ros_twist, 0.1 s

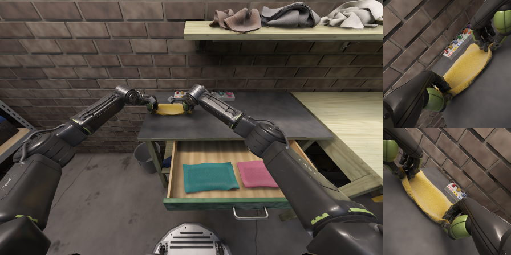R 683 31 828, 12 4 -99, 96 25 13, 1, tips 18 42 122, 21 59 126, 4 58 125, -13 53 122, -28 55 109. L 685 215 828, 13 -3 -99, -95 29 -14, 1, tips 17 -45 121, 21 -61 125, 4 -61 125, -13 -56 122, -28 -58 109. Base. Head 0 45. Camera 106 2 1279, 70 0 -71, 0 -100 0

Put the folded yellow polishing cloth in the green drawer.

right_twist: {linear: {x: -0.031, y: -0.003, z: 0.060}, angular: {x: 0.00, y: 0.00, z: 0.00}}
right_gripper: {position: 0.000}
right_thumb: {thumb_x: 0.000, thumb_y: 0.000, thumb_z: 0.000}
right_index: {index_x: 0.000, index_y: 0.000, index_z: 0.000}
right_middle: {middle_x: 0.000, middle_y: 0.000, middle_z: 0.000}
right_ring: {ring_x: 0.000, ring_y: 0.000, ring_z: 0.000}
right_little: {little_x: -0.001, little_y: -0.009, little_z: 0.000}
left_twist: {linear: {x: -0.027, y: -0.003, z: 0.066}, angular: {x: 0.00, y: 0.00, z: 0.00}}
left_gripper: {position: 0.000}
left_thumb: {thumb_x: 0.000, thumb_y: 0.000, thumb_z: 0.000}
left_index: {index_x: 0.000, index_y: 0.000, index_z: 0.000}
left_middle: {middle_x: 0.000, middle_y: 0.000, middle_z: 0.000}
left_ring: {ring_x: 0.000, ring_y: 0.000, ring_z: 0.000}
left_little: {little_x: 0.000, little_y: 0.000, little_z: 0.000}
cmd_vel: {linear: {x: 0.000, y: 0.000}, angular: {z: 0.00}}
head: {pan: 0.00, tilt: 0.00}
